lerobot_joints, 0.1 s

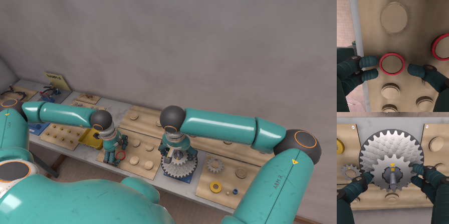R joints 86 44 -65 125 84 -94 6, 338 -49 113, 10 4 -99, -4 100 4, 66, tips 0 -43 145, 12 40 147, -12 39 147. L joints 65 71 -68 133 -103 82 77, 311 214 13, -2 -1 -100, 100 -1 -2, 45, tips 0 31 130, 12 -31 131, -12 -30 131. Torso joints 482. Base. Camera 13 -206 749, 59 31 -74, 36 -93 -10
{"right_j1.pos": 86.0, "right_j2.pos": 44.0, "right_j3.pos": -65.1, "right_j4.pos": 125.4, "right_j5.pos": 83.8, "right_j6.pos": -93.6, "right_j7.pos": 5.8, "right_grip.pos": 52, "right_thumb_x.pos": 0.0, "right_thumb_y.pos": -43.4, "right_thumb_z.pos": 145.3, "right_index_x.pos": 11.5, "right_index_y.pos": 39.7, "right_index_z.pos": 146.7, "right_middle_x.pos": -11.5, "right_middle_y.pos": 39.3, "right_middle_z.pos": 146.6, "left_j1.pos": 64.9, "left_j2.pos": 70.7, "left_j3.pos": -68.4, "left_j4.pos": 133.3, "left_j5.pos": -103.2, "left_j6.pos": 82.0, "left_j7.pos": 76.7, "left_grip.pos": 35, "left_thumb_x.pos": 0.0, "left_thumb_y.pos": 31.3, "left_thumb_z.pos": 129.9, "left_index_x.pos": 11.5, "left_index_y.pos": -30.6, "left_index_z.pos": 130.9, "left_middle_x.pos": -11.5, "left_middle_y.pos": -30.1, "left_middle_z.pos": 131.0, "t1.pos": 481.8, "forward.pos": 0.0, "left.pos": 0.0, "turn_left.pos": 0.0}

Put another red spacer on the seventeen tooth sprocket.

{"right_j1.pos": 85.4, "right_j2.pos": 43.8, "right_j3.pos": -64.6, "right_j4.pos": 122.5, "right_j5.pos": 86.6, "right_j6.pos": -93.4, "right_j7.pos": 3.2, "right_grip.pos": 41, "right_thumb_x.pos": 0.0, "right_thumb_y.pos": -37.3, "right_thumb_z.pos": 144.8, "right_index_x.pos": 11.5, "right_index_y.pos": 34.4, "right_index_z.pos": 145.9, "right_middle_x.pos": -11.5, "right_middle_y.pos": 34.9, "right_middle_z.pos": 146.4, "left_j1.pos": 64.3, "left_j2.pos": 70.3, "left_j3.pos": -68.7, "left_j4.pos": 132.9, "left_j5.pos": -104.1, "left_j6.pos": 81.6, "left_j7.pos": 76.6, "left_grip.pos": 35, "left_thumb_x.pos": 0.0, "left_thumb_y.pos": 31.2, "left_thumb_z.pos": 130.0, "left_index_x.pos": 11.5, "left_index_y.pos": -29.9, "left_index_z.pos": 130.9, "left_middle_x.pos": -11.5, "left_middle_y.pos": -29.8, "left_middle_z.pos": 130.9, "t1.pos": 481.9, "forward.pos": 0.1, "left.pos": -0.2, "turn_left.pos": 0.0}
